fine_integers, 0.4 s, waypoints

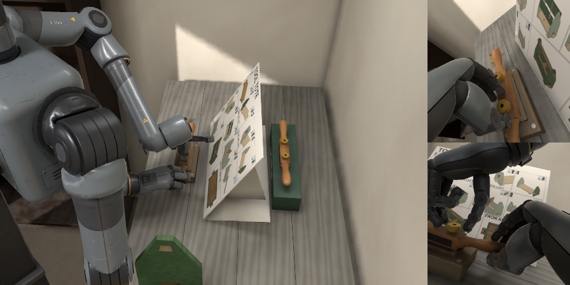R 388 -54 65, 69 -7 -72, 51 -66 55, 21, tips 17 28 124, 25 63 125, 6 66 125, -13 41 65. L 459 -5 83, 0 1 -100, -66 -75 -1, 31, tips 16 -23 123, 26 -70 124, 6 -70 124, -13 -41 66. Base. Camera -188 -747 1063, 53 50 -69, 69 -72 0
38798,-5426,6514,23974,10502,9150,2052,1690,2766,12392,2499,6345,12493,560,6591,12489,-1318,4064,6490,45947,-473,8330,-29368,10973,20,3102,1650,-2253,12345,2564,-7012,12422,560,-6998,12414,-1313,-4051,6647,0,0,0

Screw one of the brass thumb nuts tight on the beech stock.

38806,-5452,6518,23975,10502,9155,1856,1719,2959,12339,2488,6330,12488,560,6454,12444,-1323,4063,6428,46013,-515,8033,-29094,11672,32,1882,1650,-2753,12345,2464,-6112,12422,560,-6598,12414,-1337,-4088,6619,-1,0,-2
